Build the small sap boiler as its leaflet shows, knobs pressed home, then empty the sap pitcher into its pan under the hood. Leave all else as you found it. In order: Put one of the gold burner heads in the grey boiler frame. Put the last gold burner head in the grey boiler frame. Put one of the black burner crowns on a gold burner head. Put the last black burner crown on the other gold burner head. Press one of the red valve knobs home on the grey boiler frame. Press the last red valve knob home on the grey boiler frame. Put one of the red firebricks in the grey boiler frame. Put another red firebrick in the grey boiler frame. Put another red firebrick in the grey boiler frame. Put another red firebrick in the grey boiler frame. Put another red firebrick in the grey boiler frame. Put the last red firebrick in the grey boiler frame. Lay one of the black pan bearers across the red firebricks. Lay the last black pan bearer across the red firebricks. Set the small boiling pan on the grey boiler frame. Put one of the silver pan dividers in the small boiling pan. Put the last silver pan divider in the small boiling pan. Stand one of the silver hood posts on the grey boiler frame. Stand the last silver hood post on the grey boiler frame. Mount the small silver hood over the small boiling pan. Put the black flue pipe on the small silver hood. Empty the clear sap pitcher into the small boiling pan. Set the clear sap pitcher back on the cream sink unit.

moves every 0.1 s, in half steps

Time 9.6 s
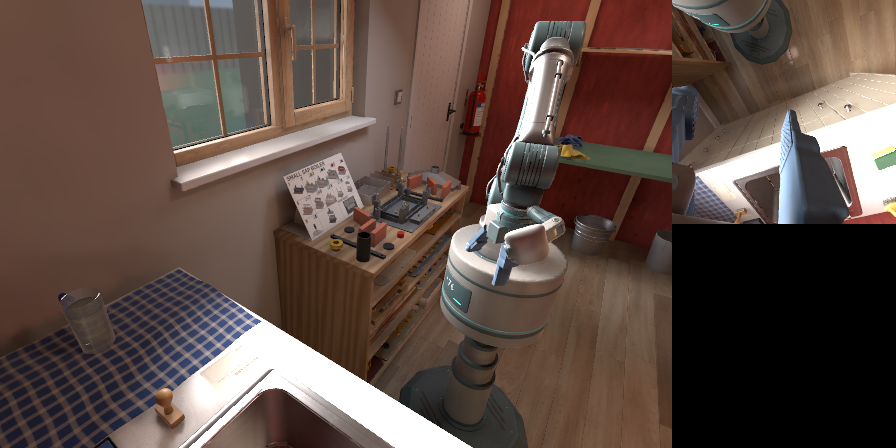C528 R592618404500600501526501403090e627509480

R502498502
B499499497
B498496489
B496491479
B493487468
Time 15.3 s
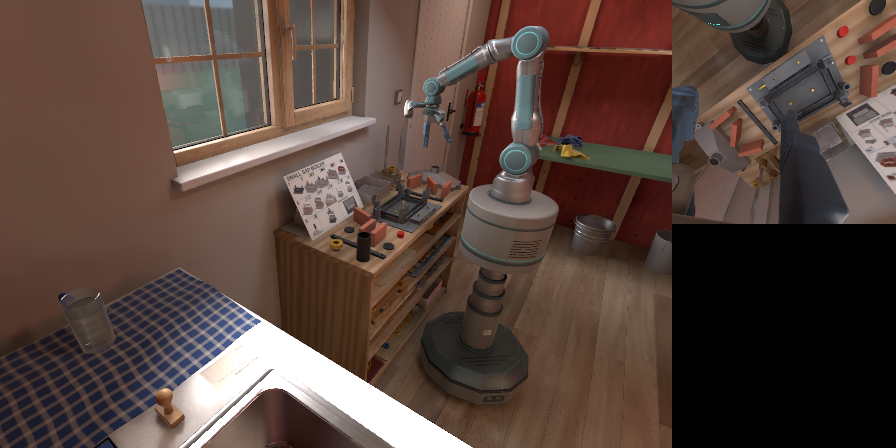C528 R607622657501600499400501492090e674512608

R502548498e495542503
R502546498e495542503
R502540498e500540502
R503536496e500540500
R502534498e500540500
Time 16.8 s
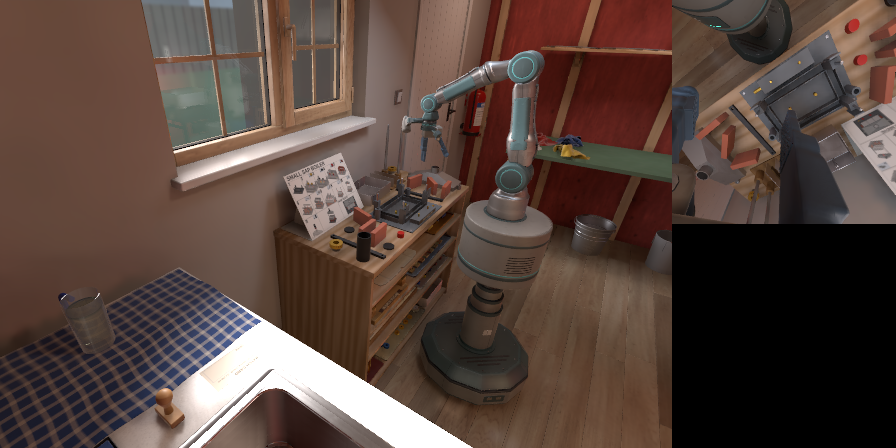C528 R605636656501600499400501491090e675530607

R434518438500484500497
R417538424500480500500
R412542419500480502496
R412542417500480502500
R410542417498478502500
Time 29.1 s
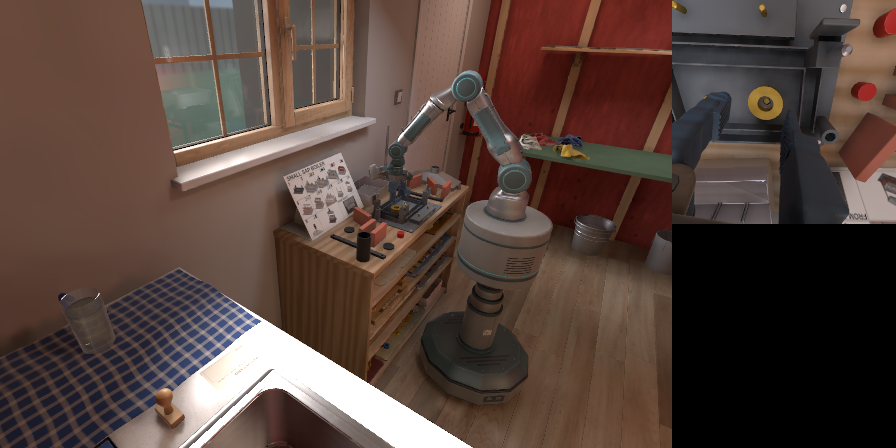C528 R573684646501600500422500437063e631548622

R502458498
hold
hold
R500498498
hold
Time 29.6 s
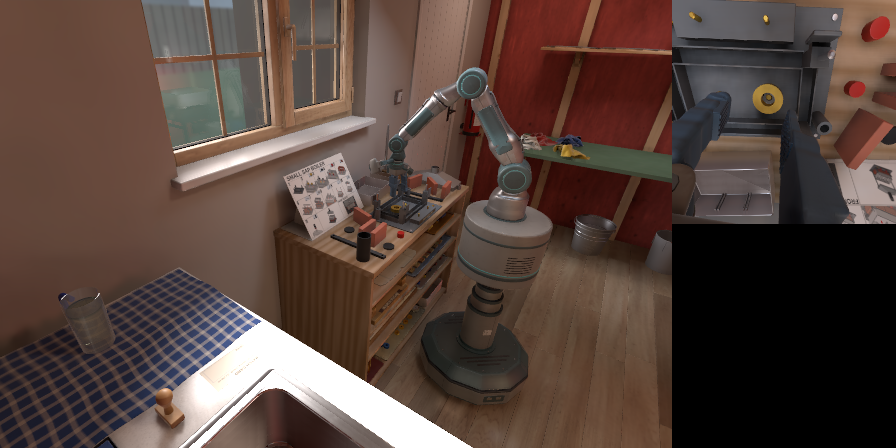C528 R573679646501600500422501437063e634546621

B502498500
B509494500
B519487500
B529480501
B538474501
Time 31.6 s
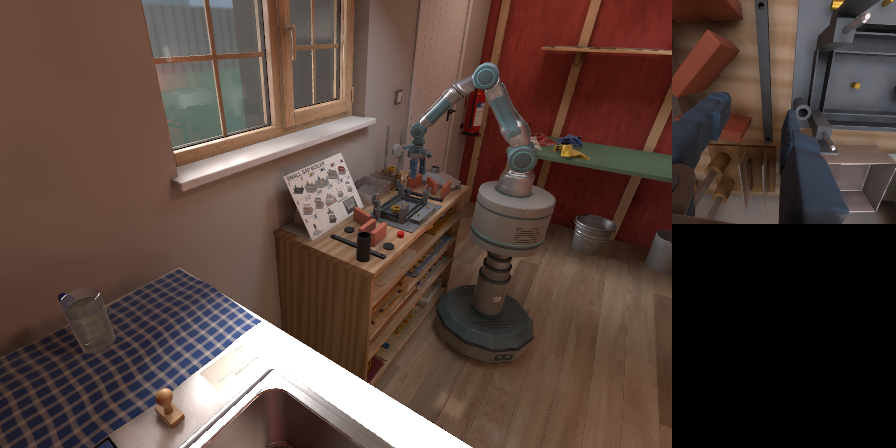C528 R607679706501600500423501436063e669546682

R505476507500496500500
R508460517500488500504
R514472544500466500500
R521498571500444500503
R522514588500432500500
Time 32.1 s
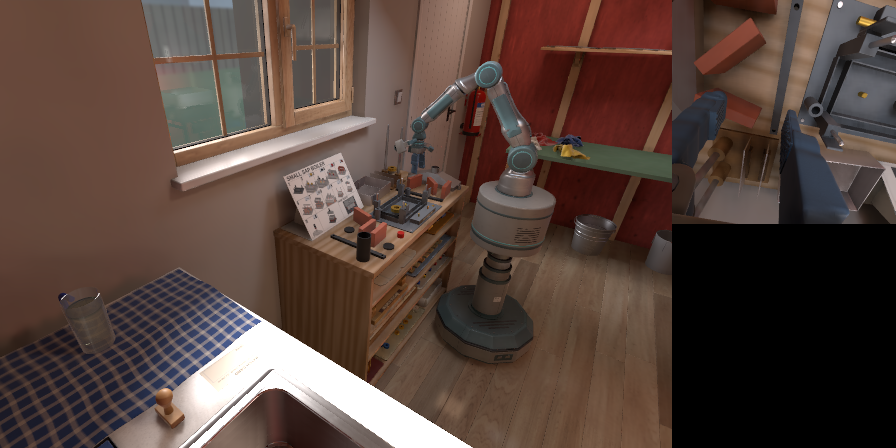C528 R610674716501600500441500419067e672545685

R524514590502430500500
R526514588502432500500
R527514586502432500500
R526514588502430500505
R526514588502430500504
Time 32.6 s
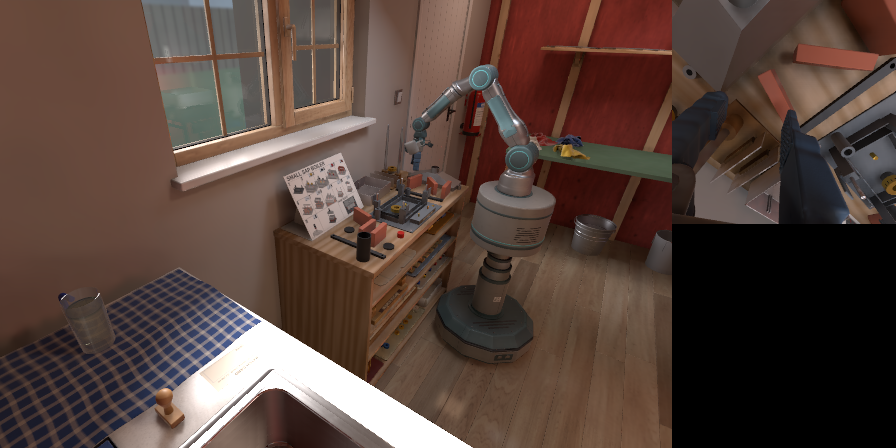C528 R616679740500600500503500400066e672550698

R526514590502432500500
R524514590502432498500
R520514588502432498500
R517514585502432500500
R505512581502436500500
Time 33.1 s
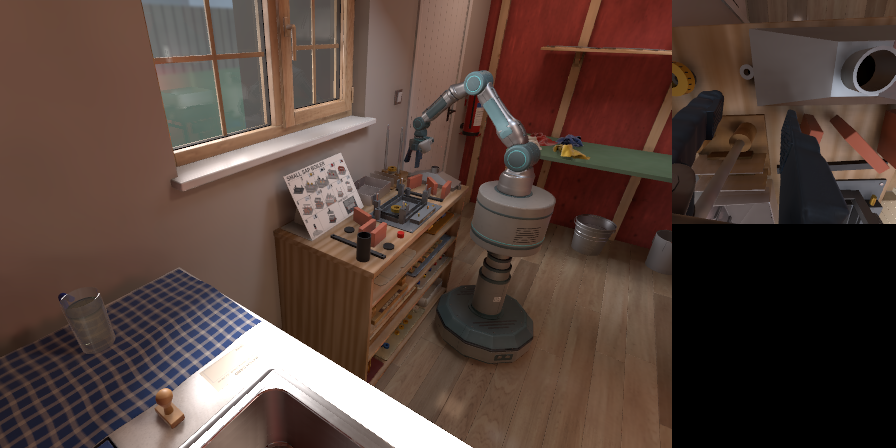C528 R621684765500600499562500422070e672558712

R487508579502446498500
R456504583502468498505
R430502585502488500500
R415502579
R414502567502502500497
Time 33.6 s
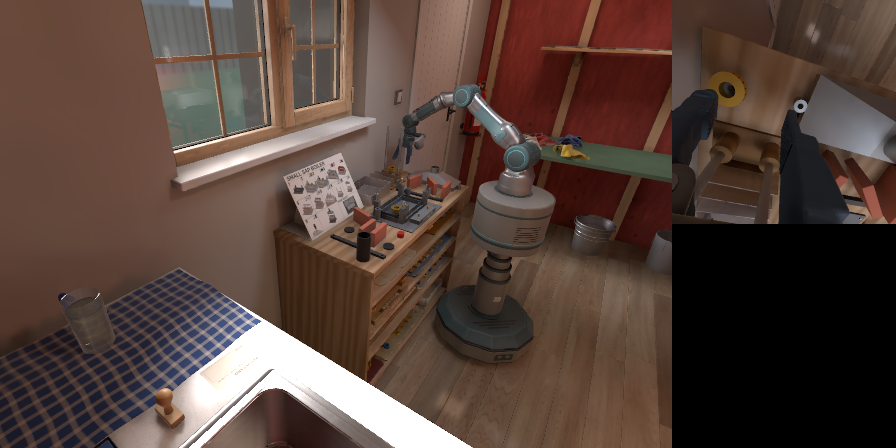C528 R608686788501600499581499442075e664577725

R440514542
R469528520
R489526505
R498516500
R500506498502500502500
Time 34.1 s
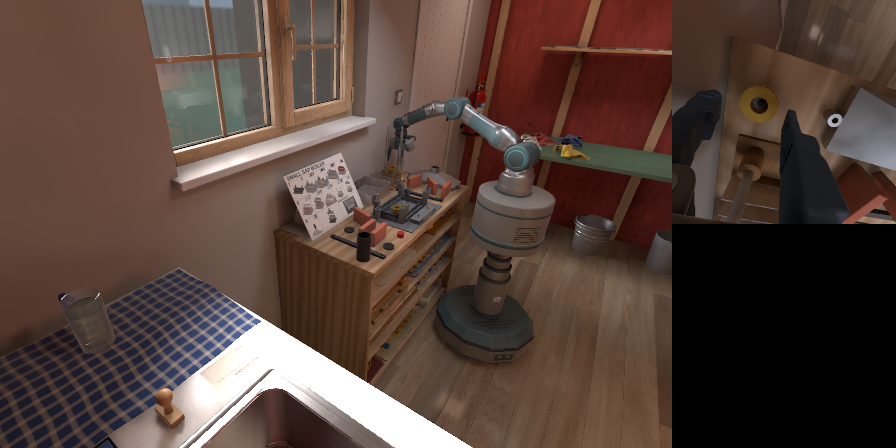C528 R599692794501600500581499441072e658590730

hold
hold
hold
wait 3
R498518500
R494538503
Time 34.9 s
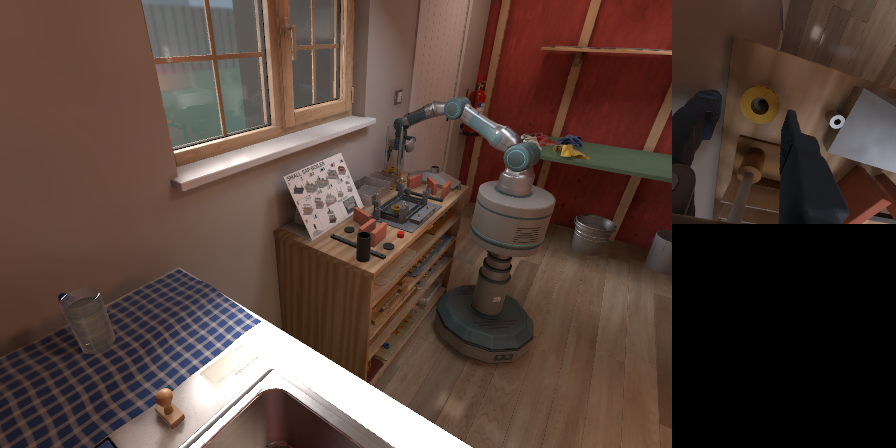C528 R598693794500600500581500441072e658591730

R493546505
R495534503
R498518500
R500502498
hold
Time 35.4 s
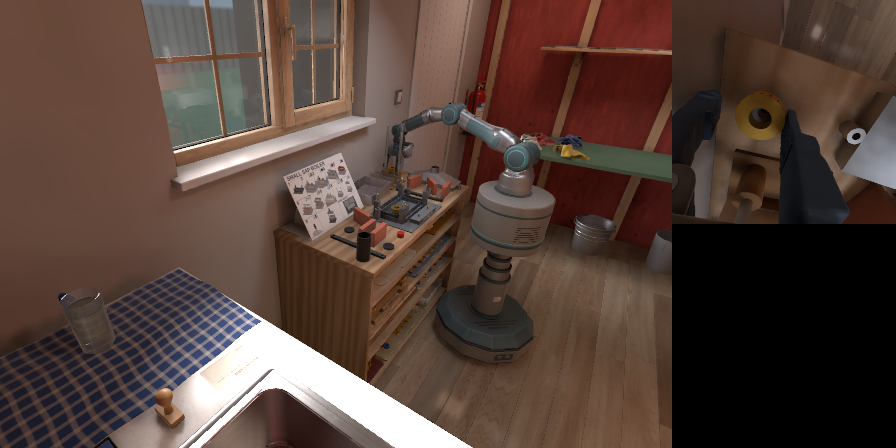C528 R597702795500600500581500441072e656597732

hold
hold
R502496498500500500460
R502496498500500500460
R502498498502500500460
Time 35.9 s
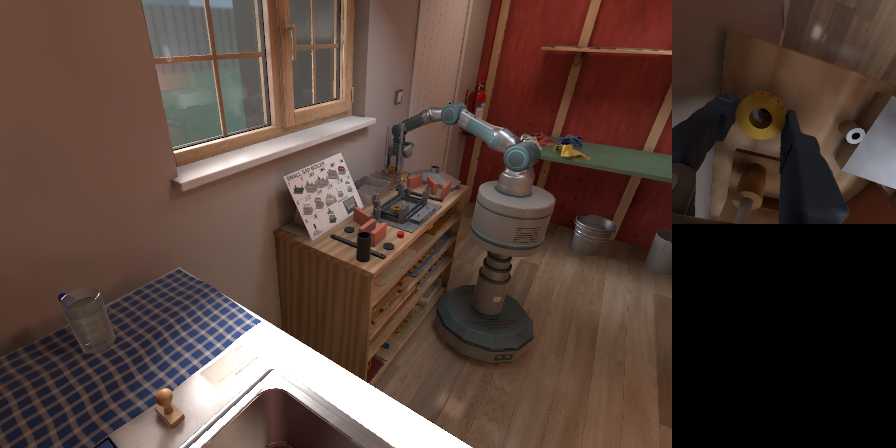C528 R597702795500600500581500441056e656597732

R502498498500500500460
R502498498500500500490
R502498498500500500490
R502484498500500500490
R502462498
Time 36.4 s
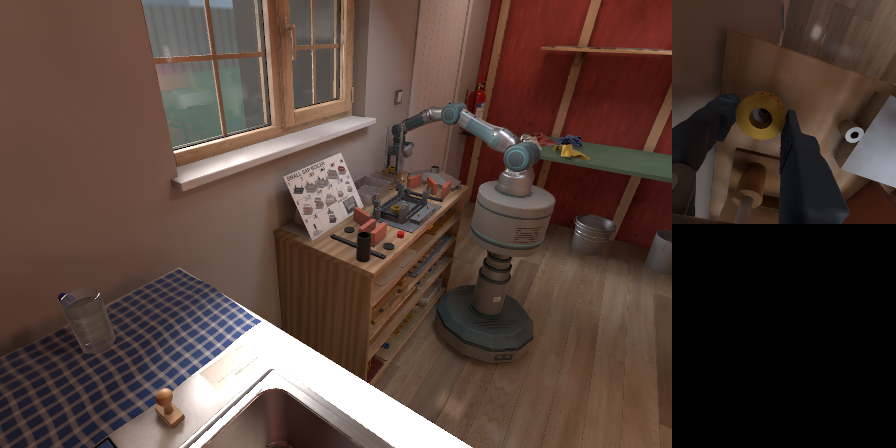C528 R597700796500600500581500441055e656597732

R502444498
R503442496
R503456496
hold
R502494498
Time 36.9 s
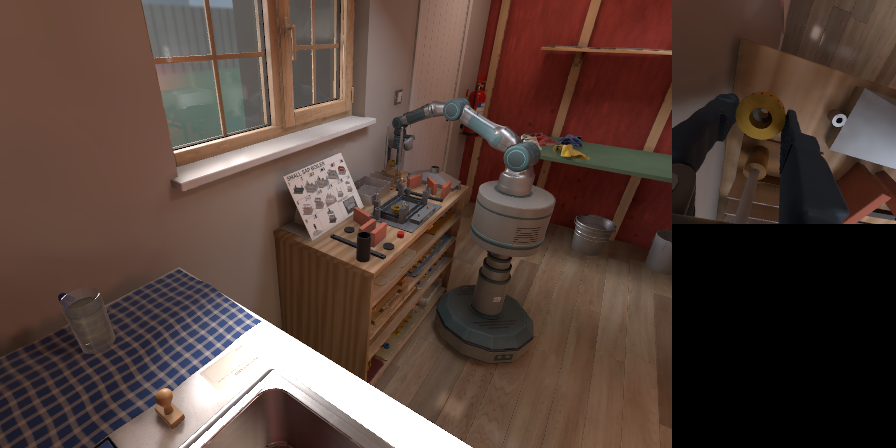C528 R597691795500600500581500441055e657591730

hold
hold
R509474493
R522454485502500502500
R552448463
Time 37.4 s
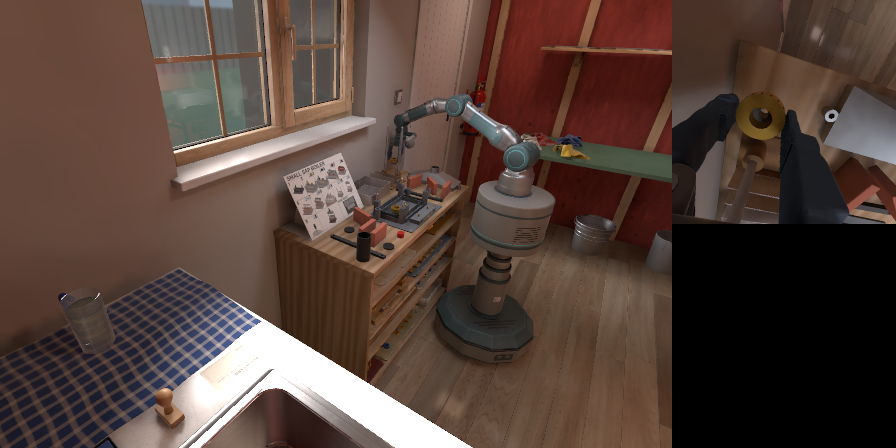C528 R600685793499600501581501441055e659586728

R581460442
R596464430
R601464425
R602464421
R598466418
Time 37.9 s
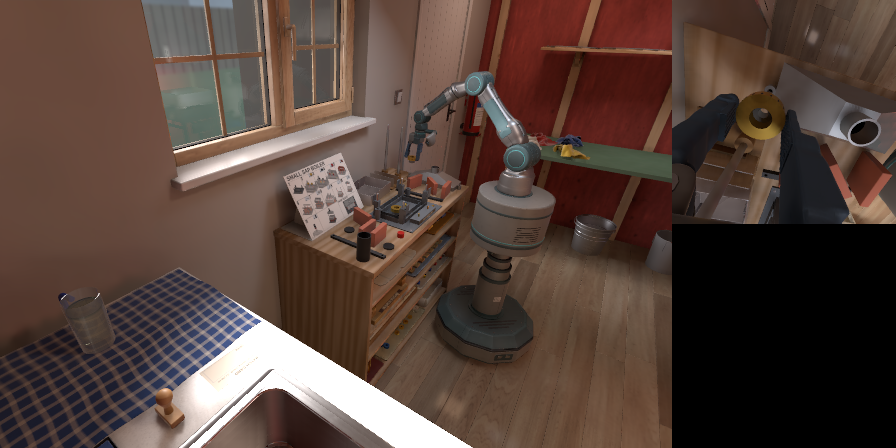C528 R625676774499600501581502441055e675558715

R583468406
R565470394
R537476380
R507482374
R477488374
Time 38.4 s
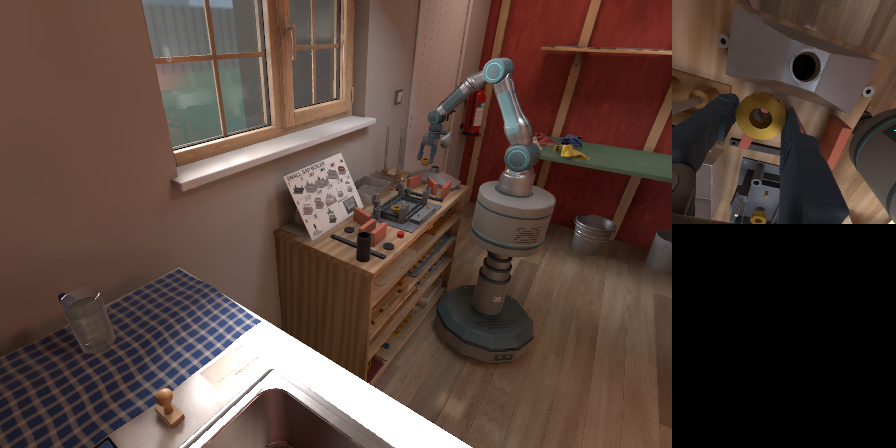C528 R636671743500600502580501441055e686542696

R458492377
R446496380
R442496381
R442498381
R442496381
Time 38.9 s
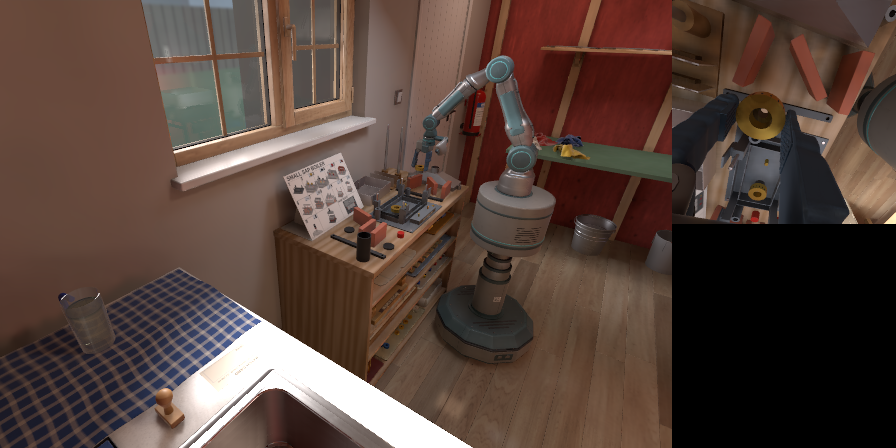C528 R621670712500600502581501441055e682539682

R440496379
R440496379
R440496381
R441498383496500501500
R444508389
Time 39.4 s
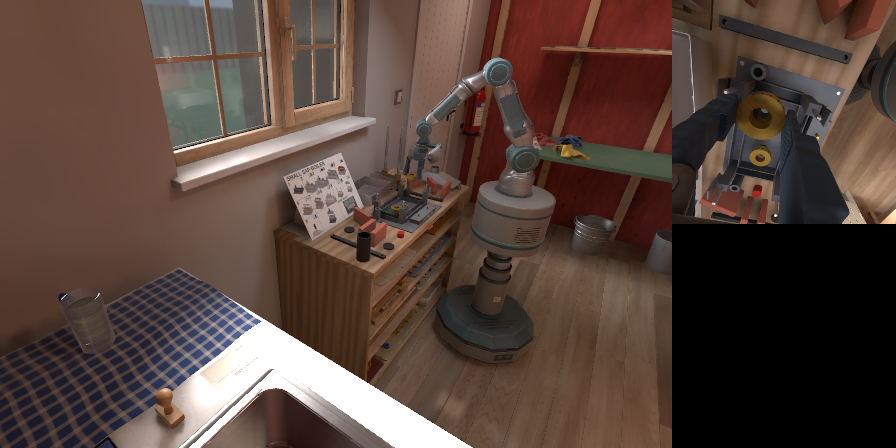C528 R605671681500600501580500441055e675541670

R452518405
R467538433
R479554461
R491564481
R497566492
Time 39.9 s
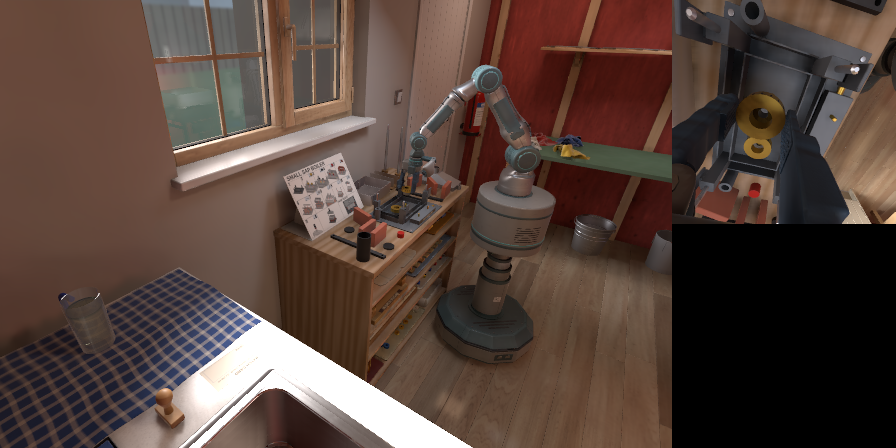C528 R599684668500600500581500441055e663547665

R500560498
R500548500
R500532498
R500518498
hold
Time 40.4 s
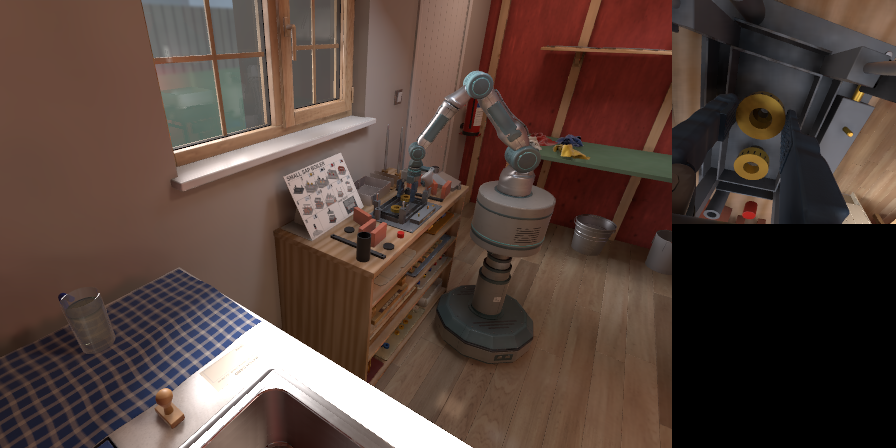C528 R599695668500600500581500441055e655553665

hold
hold
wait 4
R506504499
R510514501
R508522501
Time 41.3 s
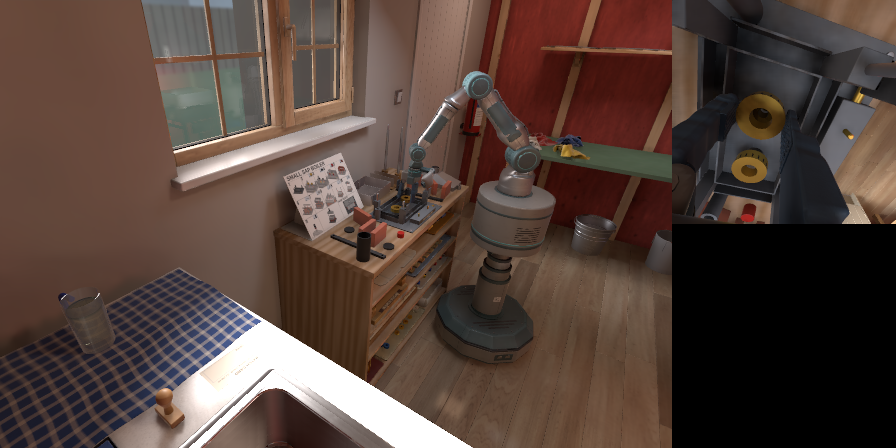C528 R599696669500600500581500441055e655554665

R502524500
R502516498
hold
hold
R502500498500500498515
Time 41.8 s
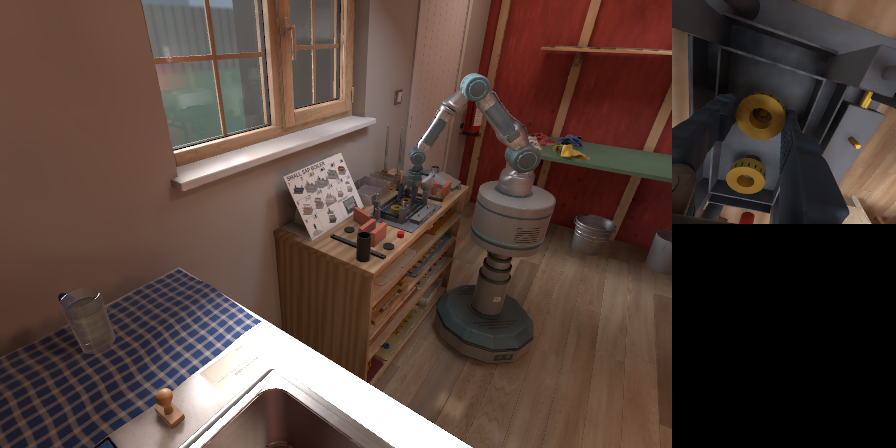C528 R600700669500600500581500441055e652556665

R502500498500500498508
hold
hold
hold
hold
R504496499
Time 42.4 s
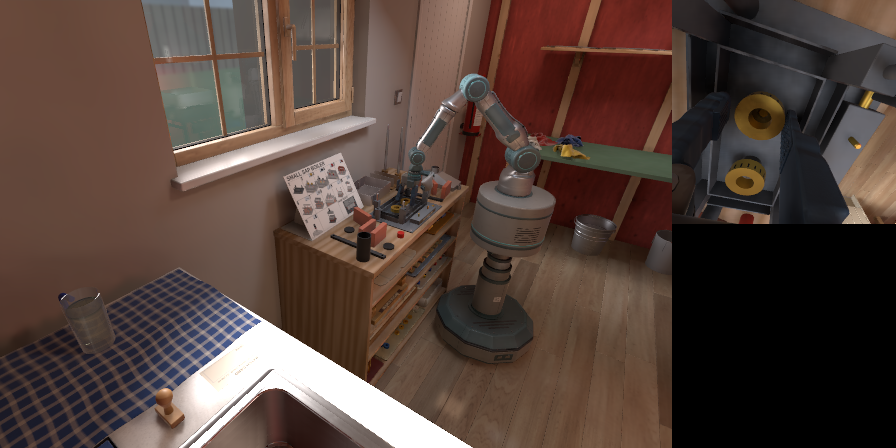C528 R600700669501600500581500441064e652556665

R505494497
R505480497
R505462497
R504440499
R504420499
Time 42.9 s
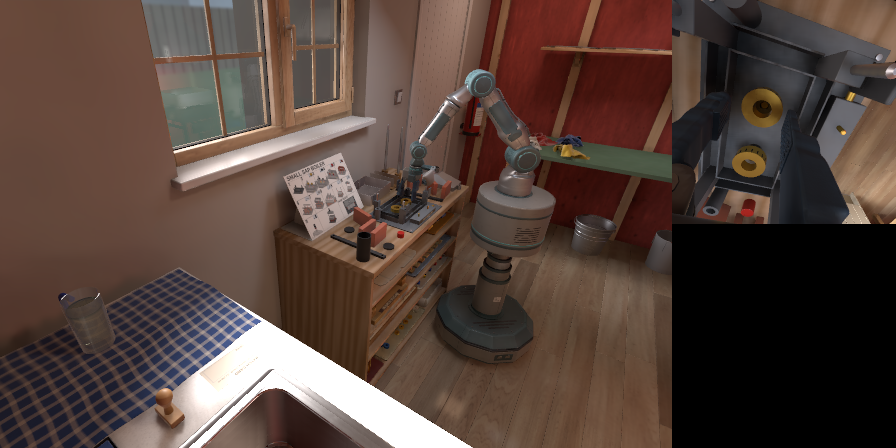C528 R600691668500600500581500441064e657552665

R502418498
R502434498
R502460498
R500482498
hold
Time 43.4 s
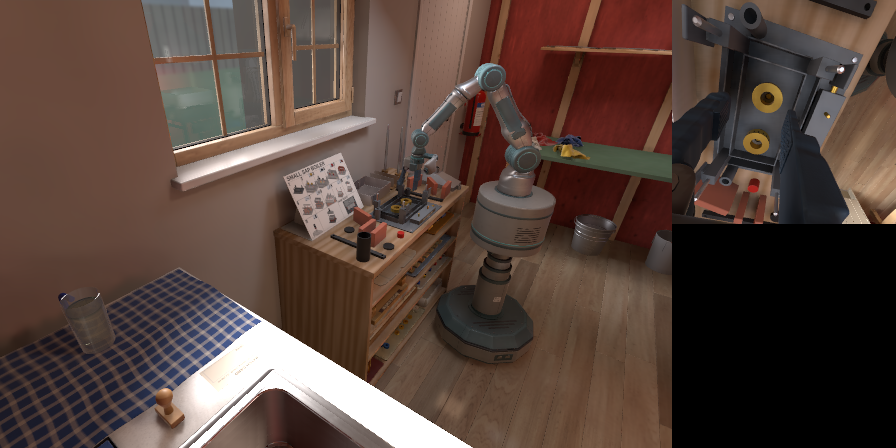C528 R600679668501600500581500441064e666545664

R502498500
hold
hold
hold
B495504500
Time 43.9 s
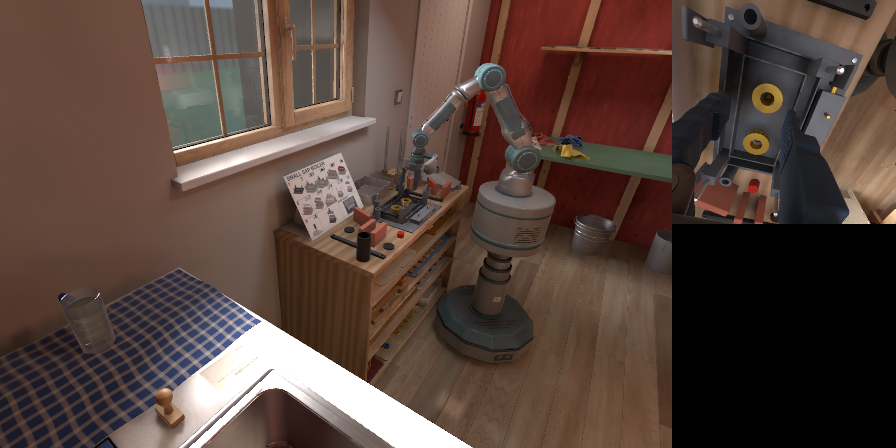C528 R600679668501600500581500441064e666545664

B486512500
B476521500
B467528500
B460534500
B456538500
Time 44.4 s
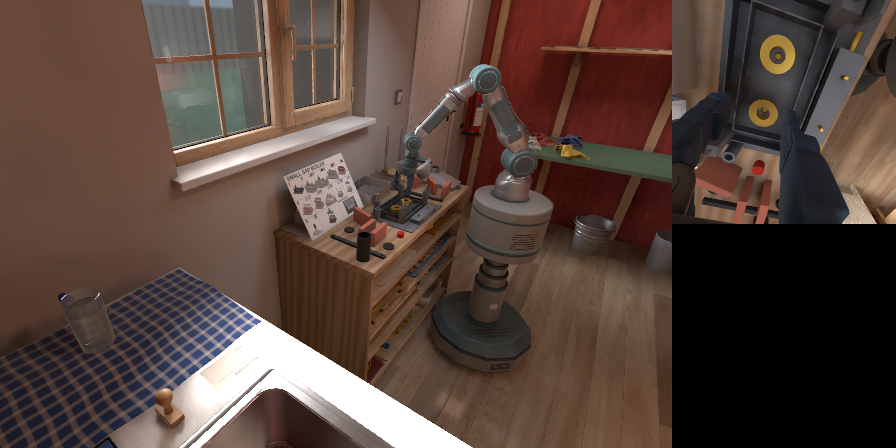C528 R588679650501600500581500441064e655546649

B453540501
B452541501
B454539500
B458536500
B464530500
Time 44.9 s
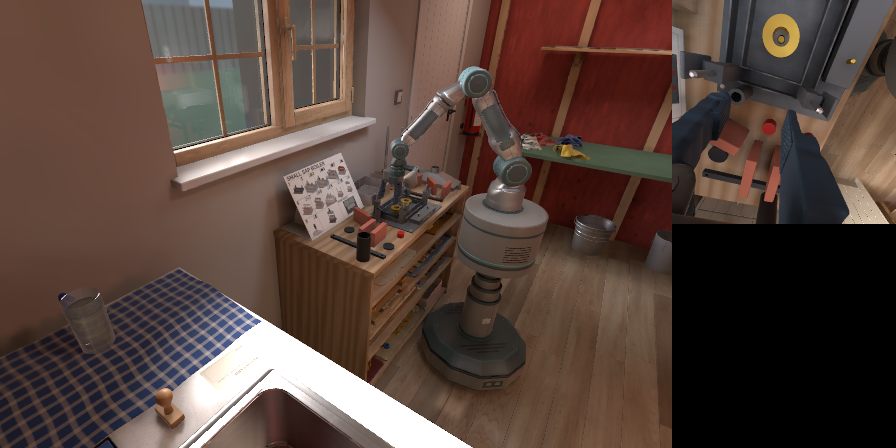C528 R569679624501600501581500441064e637545623

B473523500
B482515500
B492507500
hold
hold
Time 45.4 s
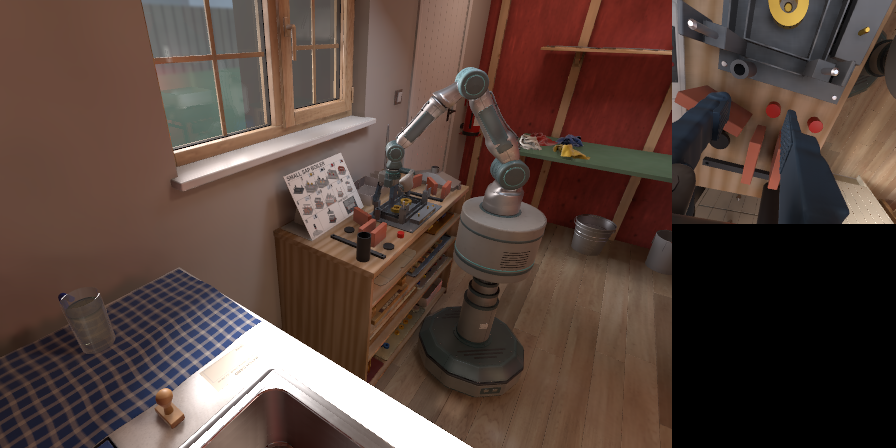C528 R565679618501600501581500441064e631545614

R500498500
hold
hold
hold
R495478495
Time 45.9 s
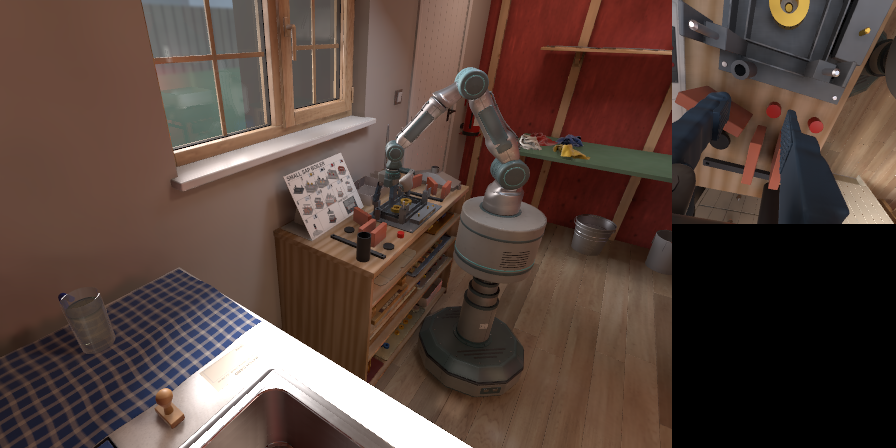C528 R565678618501600500581500441064e630545614

R481464489500504500500
R451480477498510498500
R420510465497516495500
R397528456497518495500
R394532451496520497500
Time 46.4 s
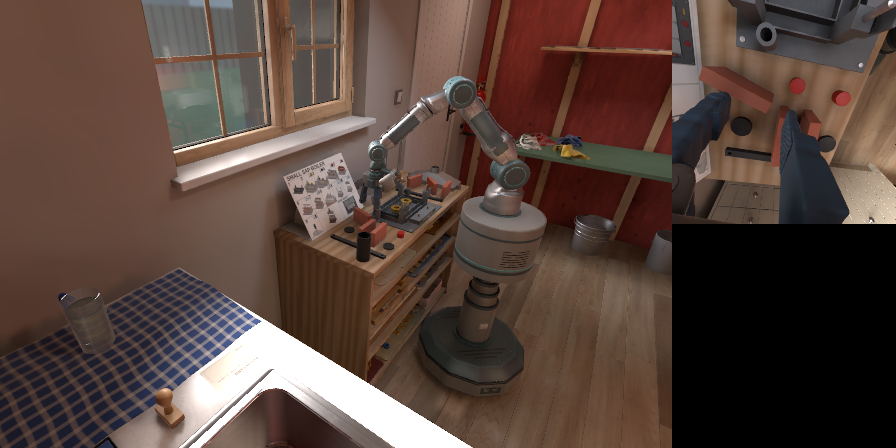C528 R545679610504600498573496431064e620553611

R396530451494520499500
R401530456494518499500
R424540467496514499500
R451550477498510502500
R478548487
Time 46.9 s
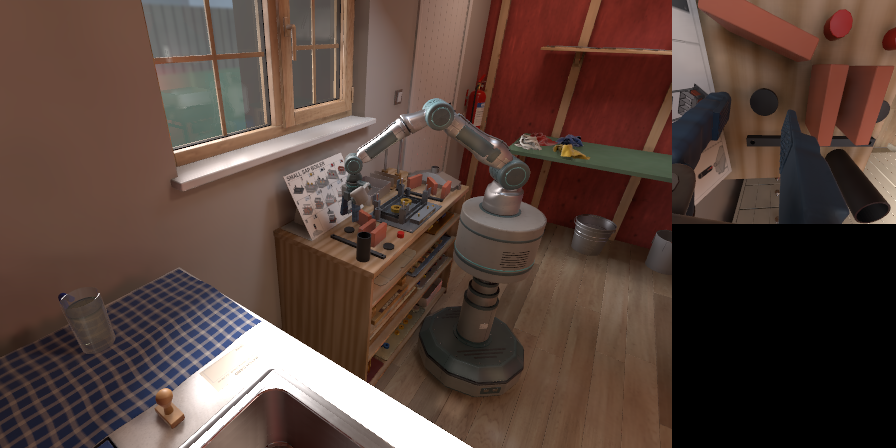C528 R524690601506600495563492422064e602573608

R495542495
R502530500
R502518500
R500506500
hold
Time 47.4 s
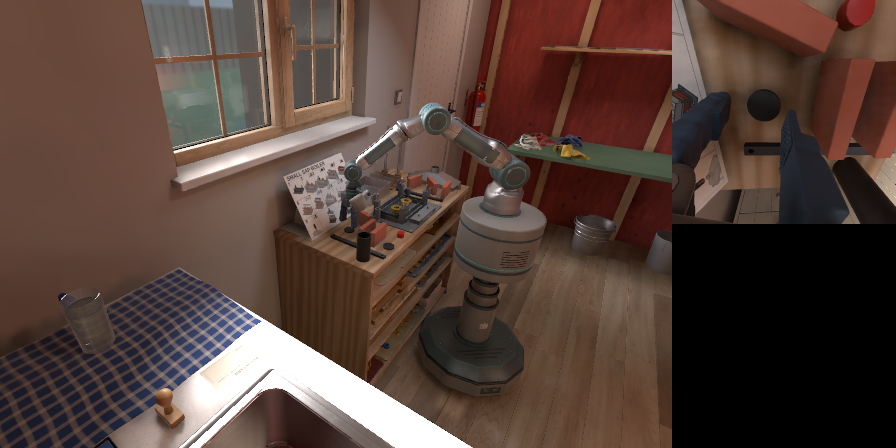C528 R524696601505600494563493422064e599577608

hold
hold
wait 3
R504514501
R504530503498502500500
R499534504
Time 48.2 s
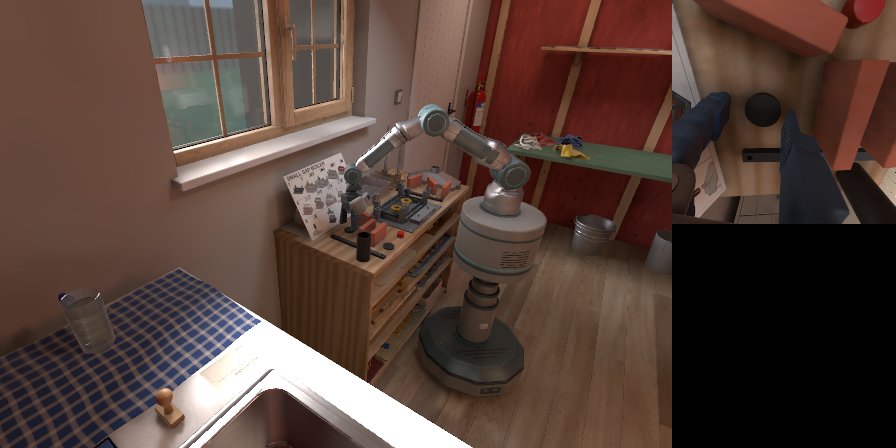C528 R524701601505600493562492422064e598579608

R497526506
R500512502
hold
hold
R502498498500500500460
R502498498500500500460
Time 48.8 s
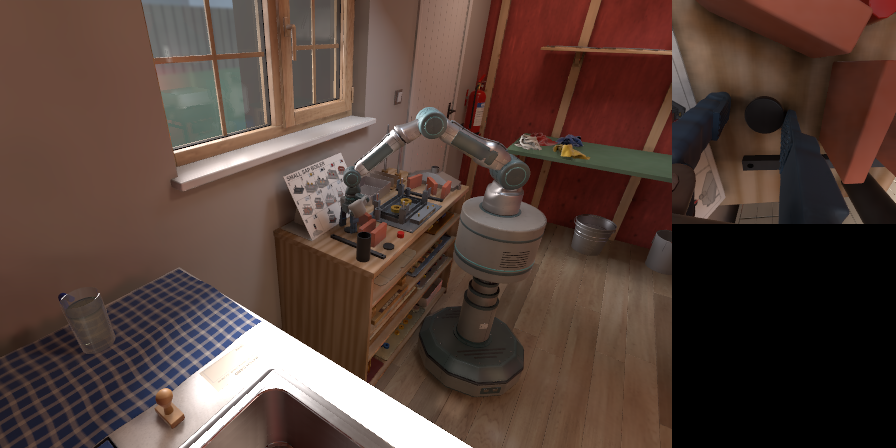C528 R523704602505600493562492422064e597581608

R502498498500500500460
hold
R502498500500500500460
R502496500500500500490
R502484500500500500490
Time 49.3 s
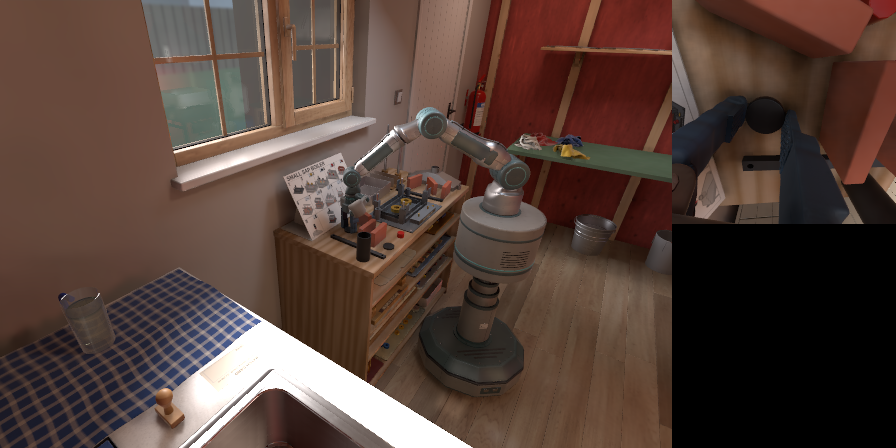C528 R524703602505600493562491422046e597581608

R502462498502500500490
R502446498
R502444498
R502458500
hold
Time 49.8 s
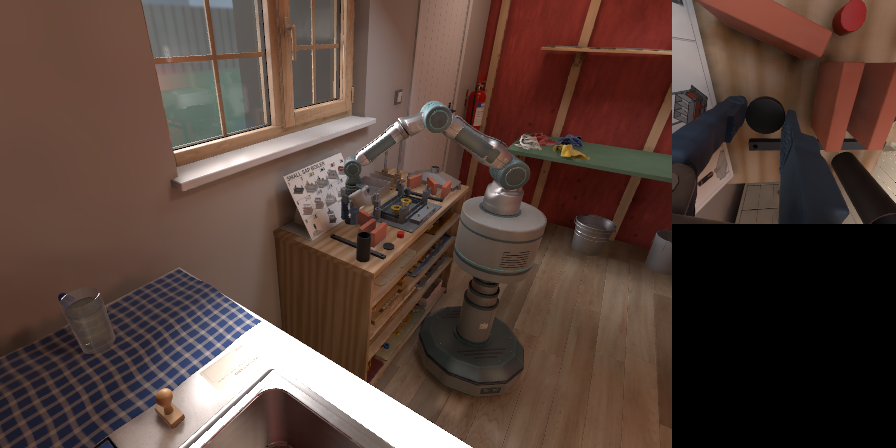C528 R523692602505600494562492422046e600575608

R502494500
hold
hold
R506474501
R510450503
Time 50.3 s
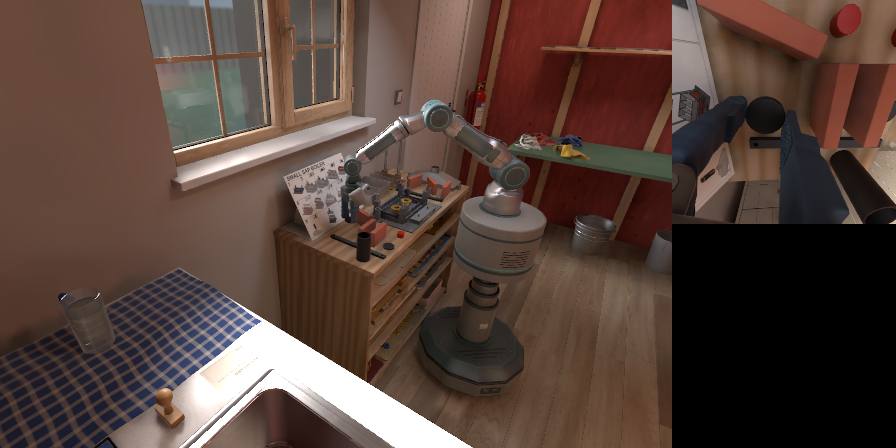C528 R524689602505600494562492422046e601574608

R530430514
R555428528
R583448544
R601476556
R611492560
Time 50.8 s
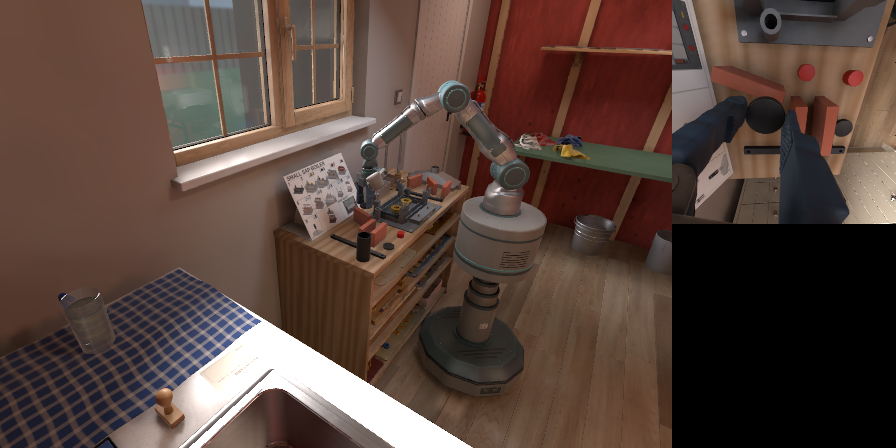C528 R543677613504600494562492422046e615557613

R611496560
R611498562
R608498563
R605498571
R598498578
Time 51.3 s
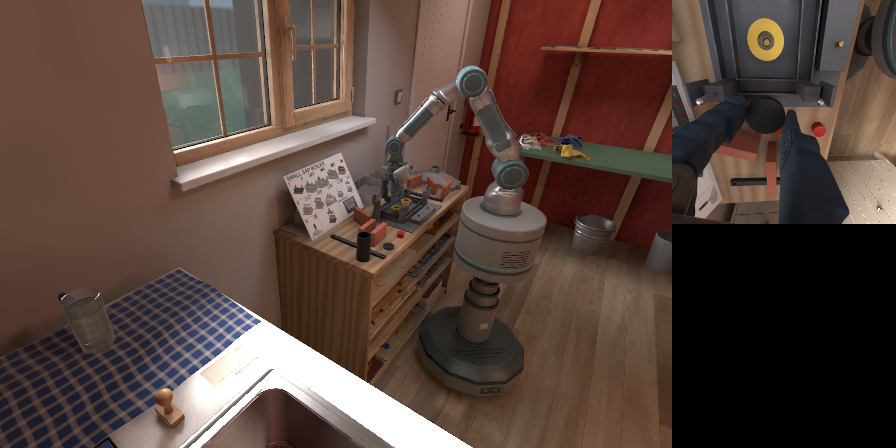C528 R572677630504600493562492422046e633545620

R589498589
R582498596
R575498603
R566498606
R557504601
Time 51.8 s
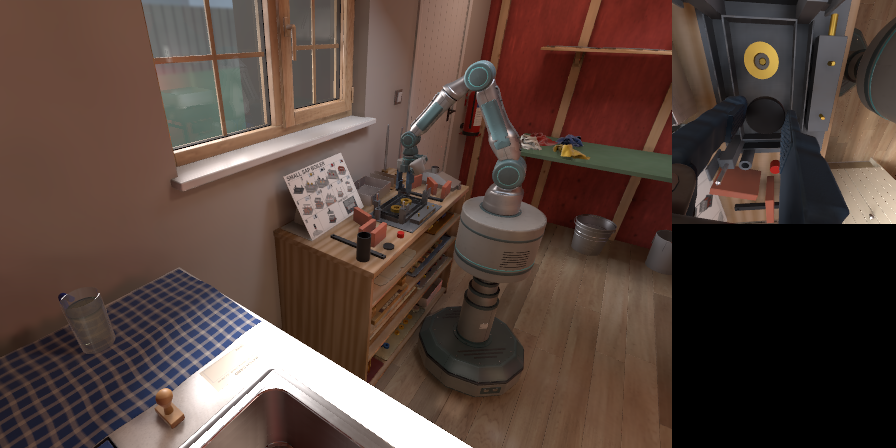C528 R592677657504600492562492422046e644541631

R549512587
R533532557
R516550528
R507554511
R502546502
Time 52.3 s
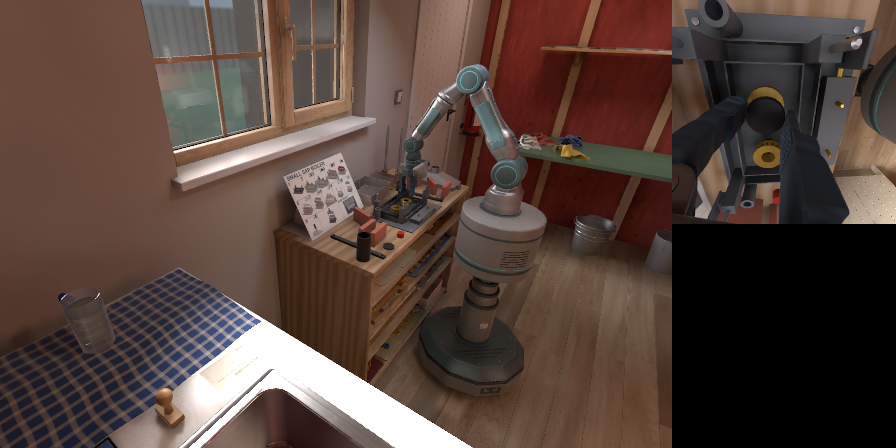C528 R598688668505600493562491422046e641545641

R502530500
R502516498
R502504498
hold
hold
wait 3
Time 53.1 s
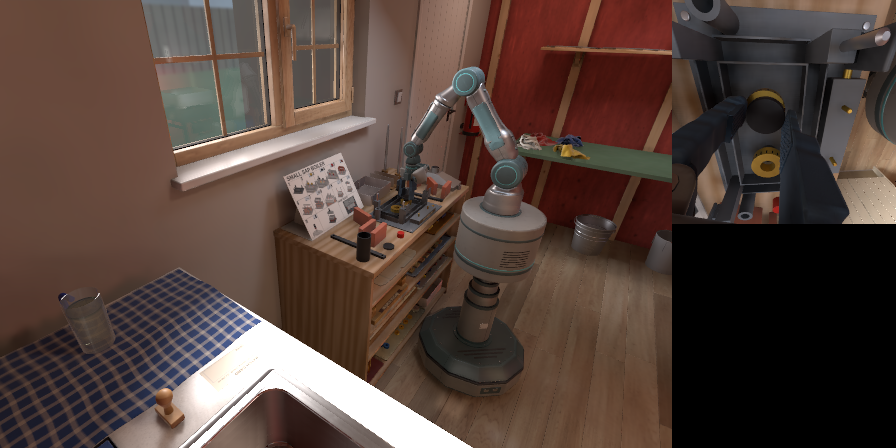C528 R598692668505600494562492422046e638547643

R500504500
R498512500
R498516500
R500514498
R502506498
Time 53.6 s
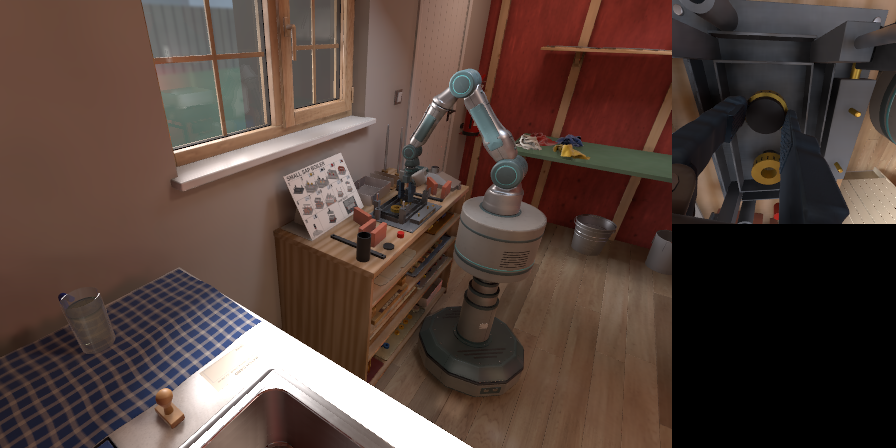C528 R597695668505600494562492422046e635549645

hold
hold
R502502498500500500515
R502502498500500500510
hold
hold
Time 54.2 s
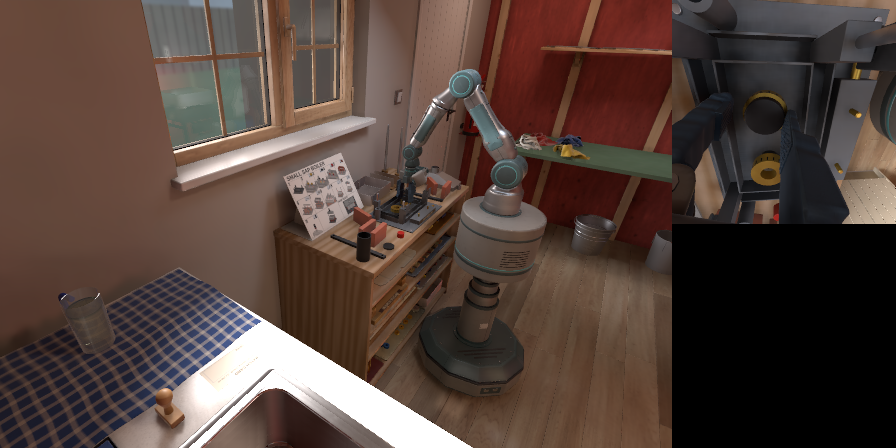C528 R597696668505600493562492422056e635550645

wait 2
R502496498
R505494497
R505480495
R505462493
R512458471500504500500
